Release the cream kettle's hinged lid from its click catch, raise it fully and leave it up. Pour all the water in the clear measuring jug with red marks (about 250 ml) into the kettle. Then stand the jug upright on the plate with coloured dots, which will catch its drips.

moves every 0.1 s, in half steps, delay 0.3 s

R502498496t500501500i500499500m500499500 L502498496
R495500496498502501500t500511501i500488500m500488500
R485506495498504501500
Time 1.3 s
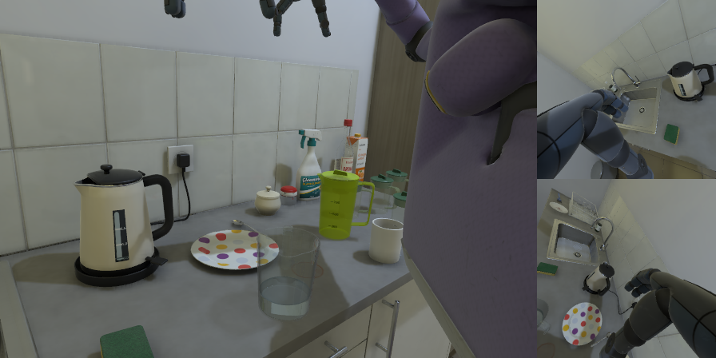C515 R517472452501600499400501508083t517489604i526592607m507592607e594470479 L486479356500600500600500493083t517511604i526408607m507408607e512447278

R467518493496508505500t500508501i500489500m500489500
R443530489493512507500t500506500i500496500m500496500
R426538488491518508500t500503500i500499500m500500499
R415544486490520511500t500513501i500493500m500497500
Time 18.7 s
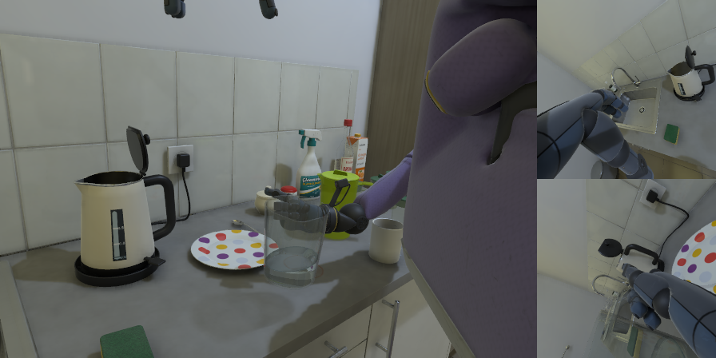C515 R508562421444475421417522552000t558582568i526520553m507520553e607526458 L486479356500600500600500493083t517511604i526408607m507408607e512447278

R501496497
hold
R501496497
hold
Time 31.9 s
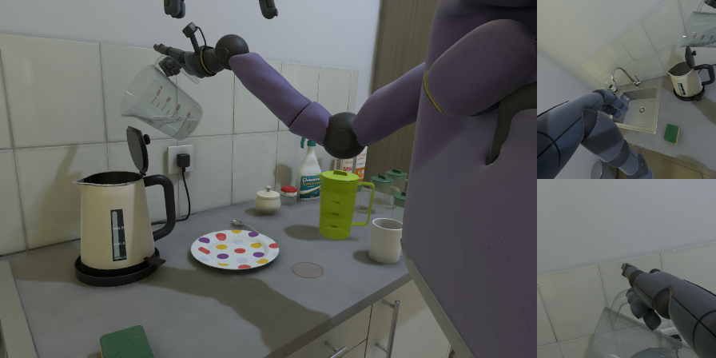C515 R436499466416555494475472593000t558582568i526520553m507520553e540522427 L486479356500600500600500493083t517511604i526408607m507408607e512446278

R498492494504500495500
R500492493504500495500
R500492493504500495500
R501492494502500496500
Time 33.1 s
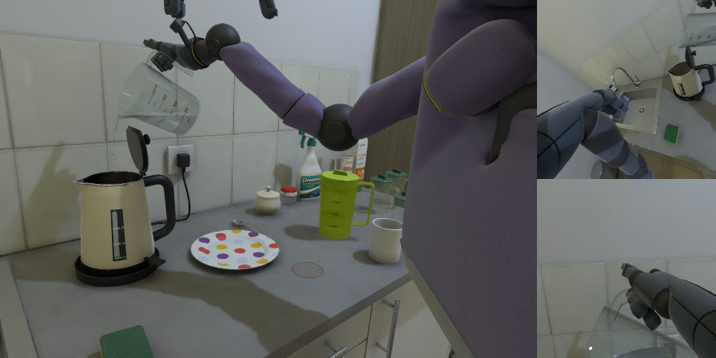C515 R433498463423563500472466590000t558582568i526520553m507520553e537518427 L486479356500600500600500493083t517511604i526408607m507408607e512446278

R501492494
R501492494502500496500
R503494493502500496500
R503494493
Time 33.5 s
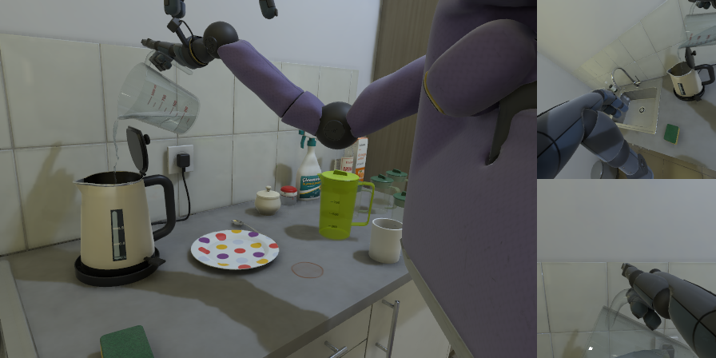C515 R433498463424566501471465589000t558582568i526520553m507520553e536517427 L486479356500600500600500493083t517511604i526408607m507408607e512446278

hold
hold
hold
hold
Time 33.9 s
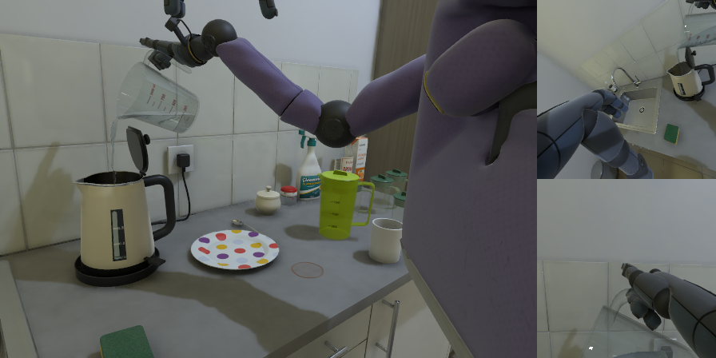C515 R432497462426567502470464588000t558582568i526520553m507520553e536516426 L486479356500600500600500493083t517511604i526408607m507408607e512446278

hold
hold
R503494498
hold
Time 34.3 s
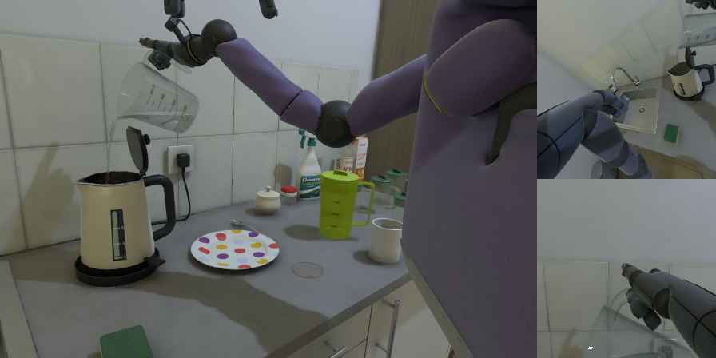C515 R432498462426567502470464588000t558582568i526520553m507520553e536516426 L486479356500600500600500493083t517511604i526408607m507408607e512446278

hold
hold
hold
hold
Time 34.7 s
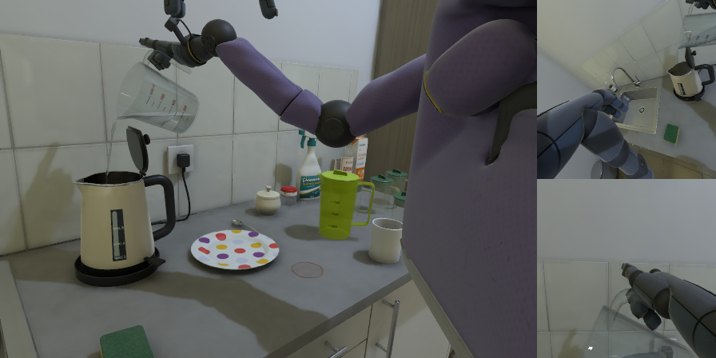C515 R432498462426567502470464588000t558582568i526520553m507520553e536516426 L486479356500600500600500493083t517511604i526408607m507408607e512446278

hold
hold
hold
hold
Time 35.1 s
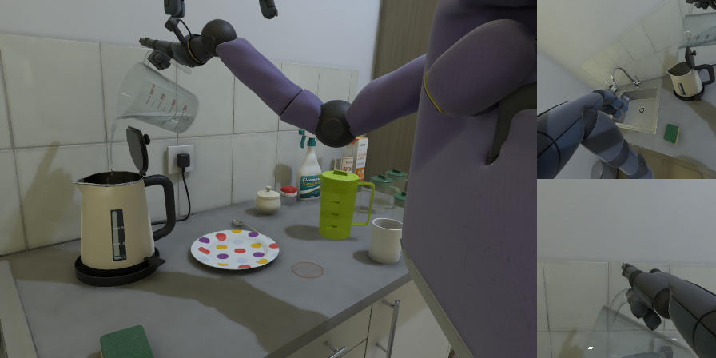C515 R432497462426567502470464588000t558582568i526520553m507520553e536516426 L486479356500600500600500493083t517511604i526408607m507408607e512446278

hold
hold
hold
hold
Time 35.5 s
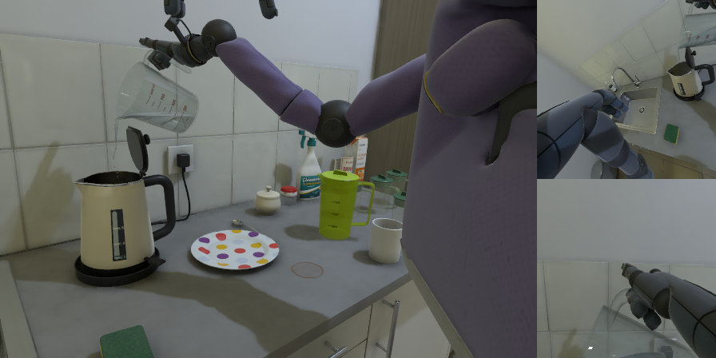C515 R432497462426567502470464588000t558582568i526520553m507520553e536516426 L486479356500600500600500493083t517511604i526408607m507408607e512446278

hold
hold
hold
hold
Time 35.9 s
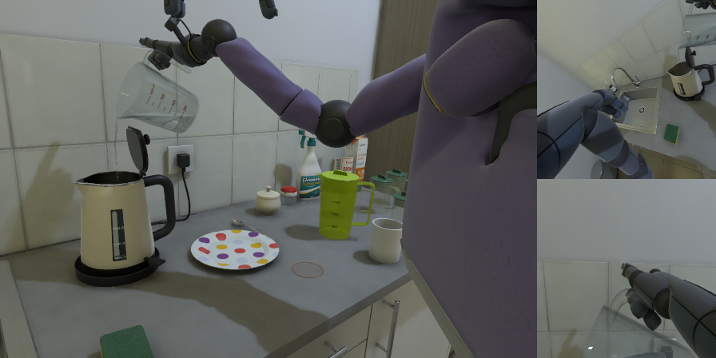C515 R432497462426567502470464588000t558582568i526520553m507520553e536516426 L486479356500600500600500493083t517511604i526408607m507408607e512446278

hold
hold
hold
hold
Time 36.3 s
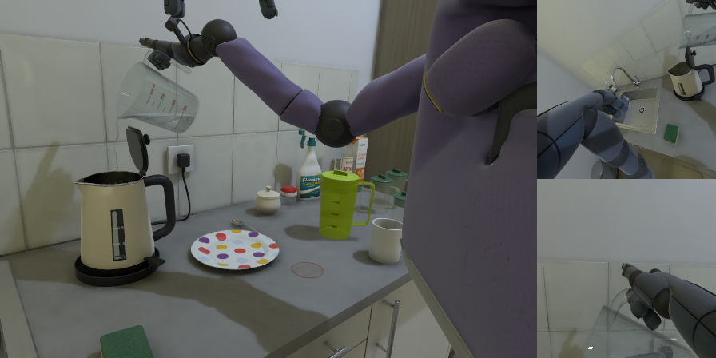C515 R432497462426567502470464588000t558582568i526520553m507520553e536516426 L486479356500600500600500493083t517511604i526408607m507408607e512446278

hold
hold
hold
hold
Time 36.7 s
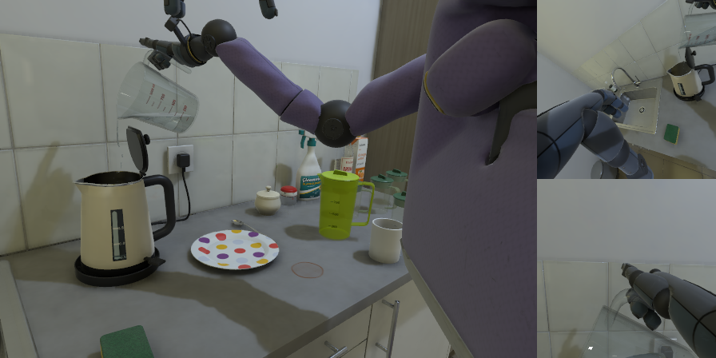C515 R432497462426567502470464588000t558582568i526520553m507520553e536516426 L486479356500600500600500493083t517511604i526408607m507408607e512446278

hold
hold
hold
hold
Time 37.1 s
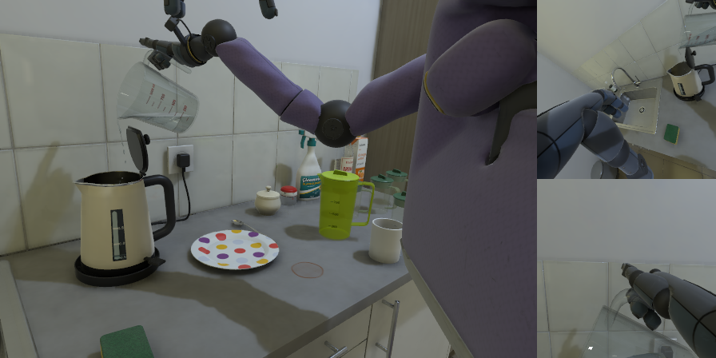C515 R432497462426567502470464588000t558582568i526520553m507520553e536516426 L486479356500600500600500493083t517511604i526408607m507408607e512446278

hold
hold
hold
hold
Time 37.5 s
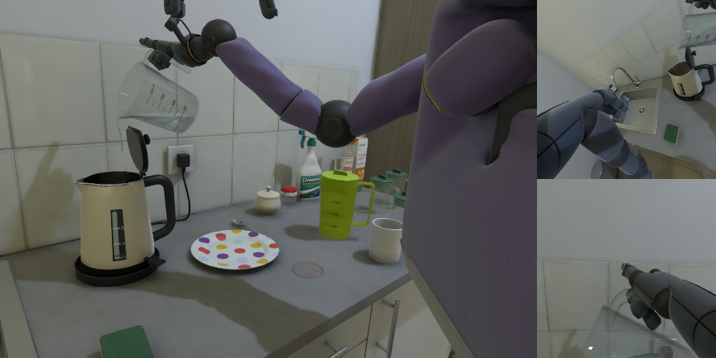C515 R432497462426567502470464588000t558582568i526520553m507520553e536516426 L486479356500600500600500493083t517511604i526408607m507408607e512446278

hold
hold
hold
hold
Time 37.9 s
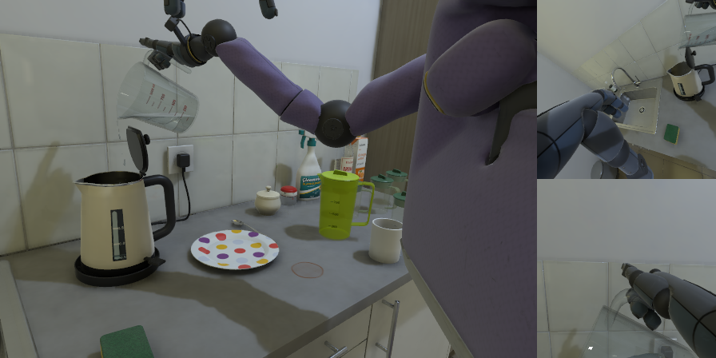C515 R432497462426567502470464588000t558582568i526520553m507520553e536516426 L486479356500600500600500493083t517511604i526408607m507408607e512446278

hold
hold
hold
hold
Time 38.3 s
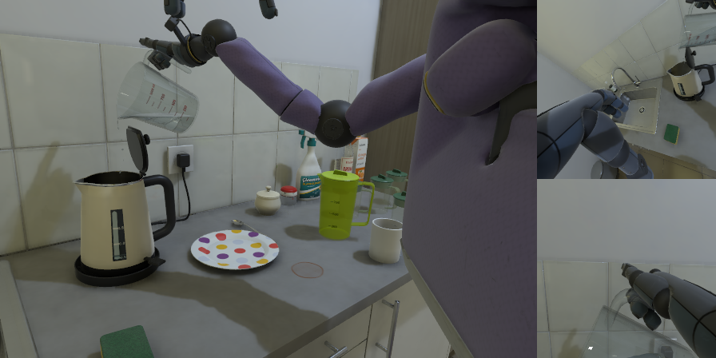C515 R432497462426567502470464588000t558582568i526520553m507520553e536516426 L486479356500600500600500493083t517511604i526408607m507408607e512446278

hold
hold
hold
hold
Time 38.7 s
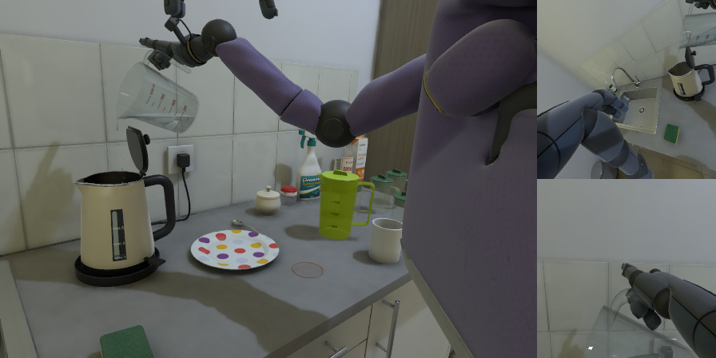C515 R432497462426567502470464588000t558582568i526520553m507520553e536516426 L486479356500600500600500493083t517511604i526408607m507408607e512446278

hold
hold
hold
hold
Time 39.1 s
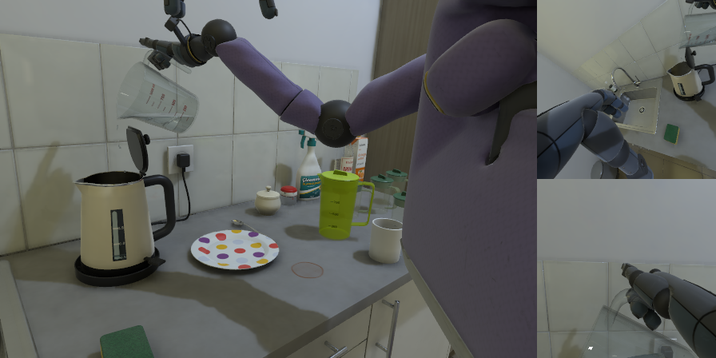C515 R432497462426567502470464588000t558582568i526520553m507520553e536516426 L486479356500600500600500493083t517511604i526408607m507408607e512446278

hold
hold
hold
hold
